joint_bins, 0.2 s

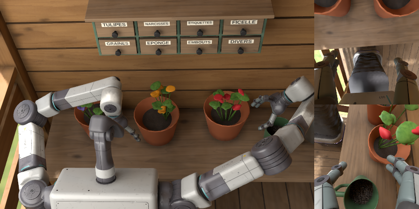R joints 17 125 -25 70 -11 89 135, 586 -581 852, 6 56 -82, 99 10 14, 94, tips 0 -56 145, 12 55 146, -12 55 146. L joints 125 19 -68 106 -78 110 -7, 463 -8 879, 1 -1 -100, -13 -99 1, 126, tips 0 75 145, 12 -74 147, -12 -74 147. Torso joints 22. Camera -469 -264 2260, 62 6 -78, 3 -100 -5

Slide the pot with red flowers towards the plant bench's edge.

82 126 150 98 148 133 138 187 128 129 128 128 128 128 128 128 128 128 128 128 128 128 128 128 255 128 128 128 128 128 128 128 128 128 128
